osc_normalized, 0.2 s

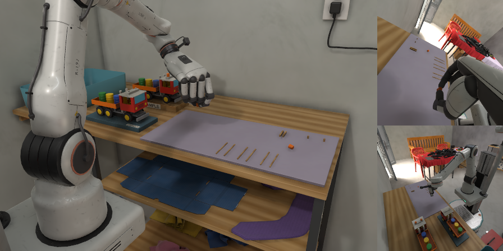R 557 -36 110, 2 -8 -100, -23 -97 7, 0, tips 24 52 154, 26 81 157, 9 64 89, -14 61 80, -31 60 72. Base. Camera -258 -545 465, 76 51 -40, 55 -84 -3

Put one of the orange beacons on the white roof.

[-0.051, 0.293, 0.065, -0.030, -0.003, 0.078, 1.00, 0.000, 0.000, 0.000, 0.000, 0.000, 0.000, 0.000, 0.000, 0.000, 0.000, 0.000, 0.000, 0.000, 0.000, 0.000, 0.000, 0.000, 0.000]
